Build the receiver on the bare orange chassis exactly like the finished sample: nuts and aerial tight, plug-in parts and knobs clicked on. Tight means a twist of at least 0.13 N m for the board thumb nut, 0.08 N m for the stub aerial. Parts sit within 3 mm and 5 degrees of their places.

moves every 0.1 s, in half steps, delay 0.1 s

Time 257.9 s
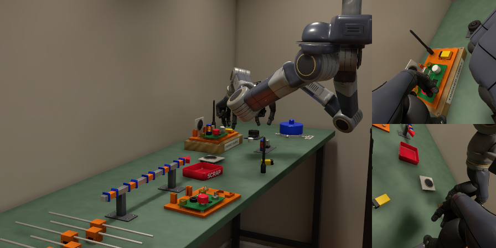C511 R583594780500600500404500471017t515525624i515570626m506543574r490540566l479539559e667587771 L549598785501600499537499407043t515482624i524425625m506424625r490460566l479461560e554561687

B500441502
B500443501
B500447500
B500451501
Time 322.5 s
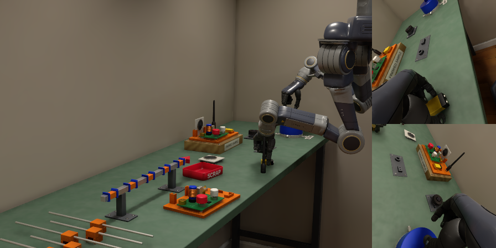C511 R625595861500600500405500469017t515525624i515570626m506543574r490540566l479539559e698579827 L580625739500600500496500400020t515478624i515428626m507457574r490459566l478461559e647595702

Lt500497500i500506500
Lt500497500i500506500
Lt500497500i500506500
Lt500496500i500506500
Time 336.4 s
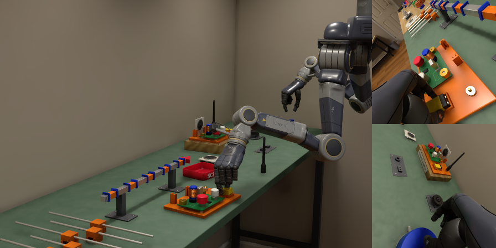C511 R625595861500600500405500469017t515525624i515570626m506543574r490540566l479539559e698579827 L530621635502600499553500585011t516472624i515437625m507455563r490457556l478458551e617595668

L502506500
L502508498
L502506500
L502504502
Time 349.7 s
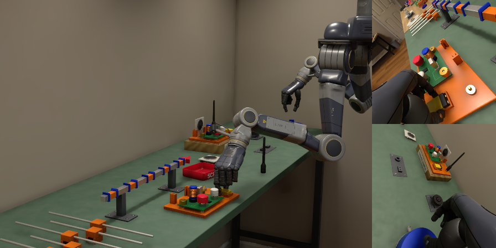C511 R624595861500600500405500469017t515525624i515570626m506543574r490540566l479539559e698579827 L529622636499600500551501586011t517472624i518437625m507455563r490457556l478458551e618596670

hold
L504510499
L508508498
L508506498
L504506499
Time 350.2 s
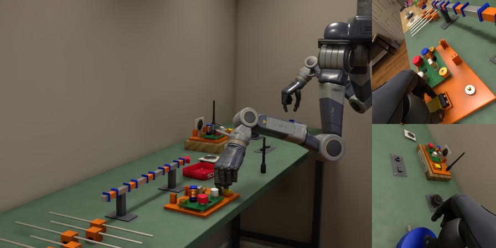C511 R625595861500600500405500469017t515525624i515570626m506543574r490540566l479539559e698579827 L530622636499600500552501586011t517472624i515437625m507455563r490457556l478458551e618596671

L502506500
L502508500
hold
L504508499
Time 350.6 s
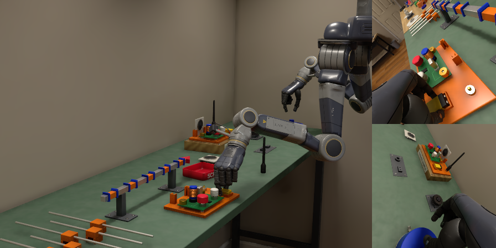C511 R625595861500600500405500469017t515525624i515570626m506543574r490540566l479539559e698579827 L529622636499600500552501586011t517472624i515437625m507455563r490457556l478458551e618596671

L508506498
L505504497
L502506498
hold
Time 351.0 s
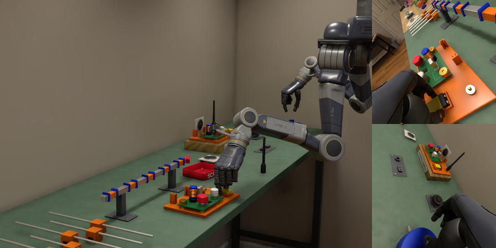C511 R624595861500600500405500469017t515525624i515570626m506543574r490540566l479539559e698579827 L529622636499600500552501586011t517472624i516437625m507455563r490457556l478458551e618596671

L503508497
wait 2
L505506497
L509506494t502475492
L509504494
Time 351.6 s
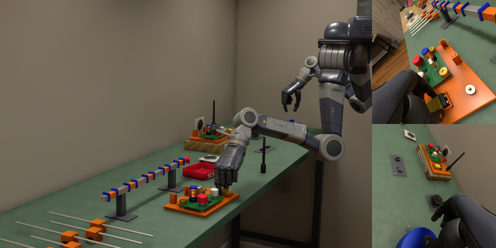C511 R625595861500600500405500469017t515525624i515570626m506543574r490540566l479539559e698579827 L530622636499600500552501586011t517472624i516437625m507455563r490457556l478458551e618596671

L507502492
L503504495
hold
L503506495
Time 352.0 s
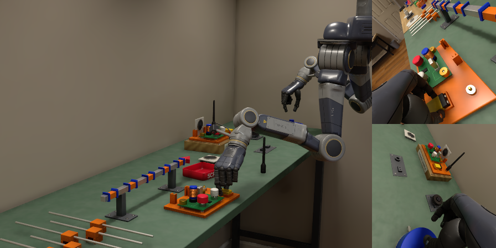C511 R625595861500600500405500469017t515525624i515570626m506543574r490540566l479539559e698579827 L530622636499600500552501586011t517473624i516437625m507455563r490457556l478458551e618596671

L501508496
hold
L503506495
L504504491
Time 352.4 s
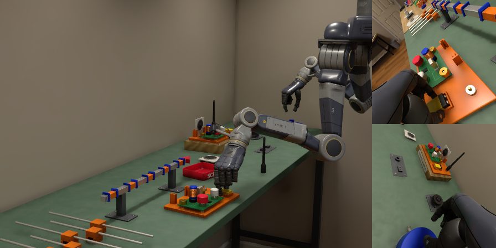C511 R625595861500600500405500469017t515525624i515570626m506543574r490540566l479539559e698579827 L529622636499600500552501586011t517473624i516437625m507455563r490457556l478458551e618596671

L506504490
L504502489
hold
Lt501474491i504523491
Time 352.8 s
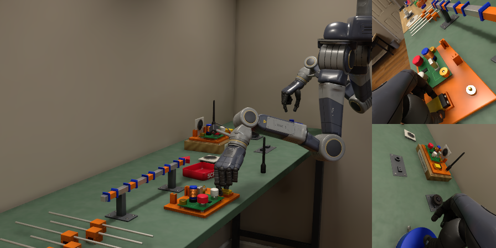C511 R625595862500600500405500469017t515525624i515570626m506543574r490540566l479539559e698579827 L530622636499600500552500586012t517473624i516438625m507455563r490457556l478458551e618596670

hold
hold
L500500498500500500500t499475491i499522491
Lt498488497i497511496
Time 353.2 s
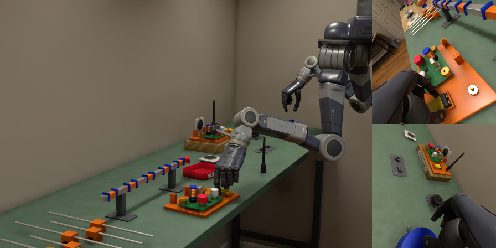C511 R625595861500600500405500469017t515525624i515570626m506543574r490540566l479539559e698579827 L530622635499600500551500586012t519474624i522439625m507455563r490457556l478458551e618596670

Lt499500500i499500500
Lt501502500i501499500
Lt501503500i501497500
Lt501503500i502496500
